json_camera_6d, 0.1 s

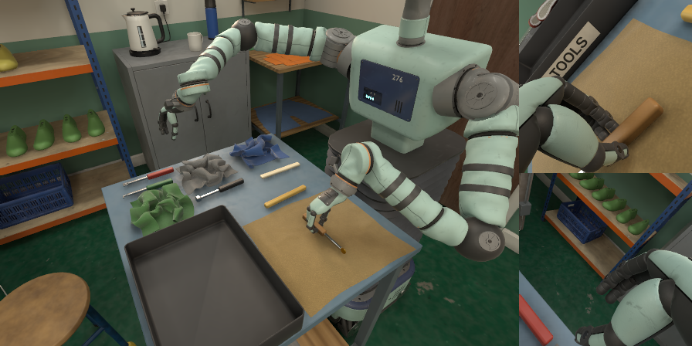R -282 -121 899, -16 88 45, -73 -41 55, 38, tips 13 14 105, 18 64 105, 3 64 105. L 146 133 741, 0 79 61, 84 -33 43, 11, tips 12 -26 104, 17 -49 105, 3 -49 105. Base. Camera 576, -1 -80 -60
{"right": {"position": [-0.282, -0.121, 0.899], "rotation": [-0.666, 0.242, -0.706, -0.730, -0.409, 0.548], "gripper": 0.038, "thumb": [0.013, 0.014, 0.105], "index": [0.018, 0.064, 0.105], "middle": [0.003, 0.064, 0.105]}, "left": {"position": [0.146, 0.133, 0.741], "rotation": [-0.542, -0.508, 0.669, 0.840, -0.332, 0.429], "gripper": 0.011, "thumb": [0.012, -0.026, 0.104], "index": [0.017, -0.049, 0.105], "middle": [0.003, -0.049, 0.105]}, "base": [0.000, 0.000, 0.000]}

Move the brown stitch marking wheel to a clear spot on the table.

{"right": {"position": [-0.282, -0.122, 0.899], "rotation": [-0.666, 0.241, -0.706, -0.730, -0.409, 0.548], "gripper": 0.038, "thumb": [0.013, 0.014, 0.104], "index": [0.018, 0.065, 0.105], "middle": [0.003, 0.064, 0.105]}, "left": {"position": [0.146, 0.135, 0.743], "rotation": [-0.538, -0.509, 0.672, 0.843, -0.330, 0.425], "gripper": 0.000, "thumb": [0.014, -0.045, 0.098], "index": [0.016, -0.034, 0.099], "middle": [0.004, -0.045, 0.103]}, "base": [0.000, 0.000, 0.000]}
